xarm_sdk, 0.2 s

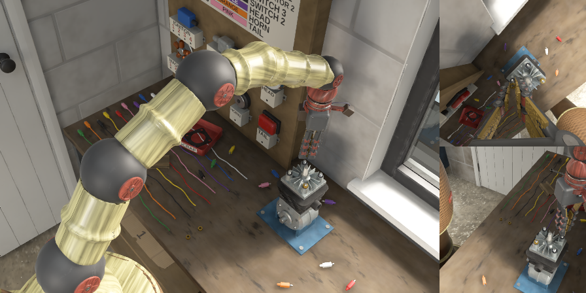R 652 -357 289, 0 2 -100, -96 -28 0, 11. Base. Camera -320 -410 1306, 65 21 -73, 32 -95 2
arm.set_servo_cartesian([652.1, -357.5, 289.4, -179.9, 0.9, -73.9])
arm.set_gripper_position(73)
base.move(0.0, 0.0, 0.0)

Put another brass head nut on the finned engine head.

arm.set_servo_cartesian([650.9, -357.0, 277.0, -179.7, 0.6, -73.9])
arm.set_gripper_position(48)
base.move(0.1, 0.0, 0.0)
